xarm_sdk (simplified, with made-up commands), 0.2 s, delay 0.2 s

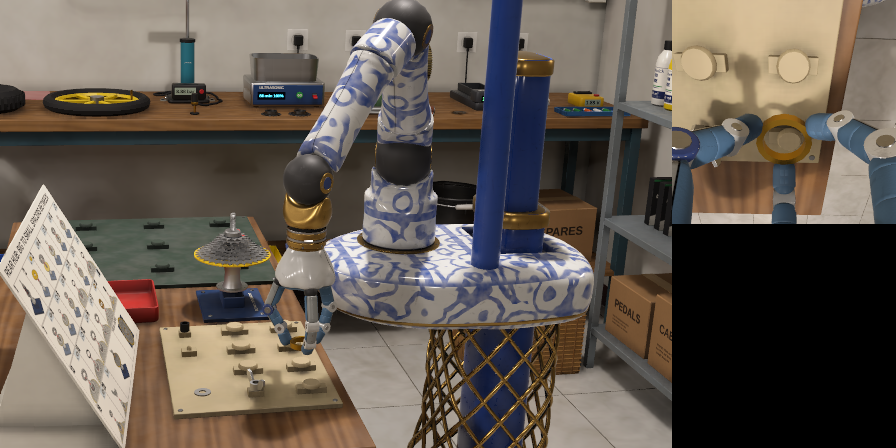R 322 383 72, 0 1 -100, -88 47 0, 37, tips 0 -26 146, 23 13 147, -23 13 147. Base. Camera 624 1814 689, -23 -93 -28, -97 22 4
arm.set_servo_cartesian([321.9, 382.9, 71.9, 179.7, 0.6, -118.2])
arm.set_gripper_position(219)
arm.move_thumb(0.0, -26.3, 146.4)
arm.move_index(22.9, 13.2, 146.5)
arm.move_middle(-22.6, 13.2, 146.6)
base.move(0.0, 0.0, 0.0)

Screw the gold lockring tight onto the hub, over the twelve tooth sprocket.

arm.set_servo_cartesian([337.4, 299.3, 122.2, 180.0, 0.2, -116.1])
arm.set_gripper_position(132)
arm.move_thumb(0.0, -21.4, 144.6)
arm.move_index(17.3, 9.7, 144.7)
arm.move_middle(-16.1, 9.2, 144.4)
base.move(0.0, 0.1, 0.0)
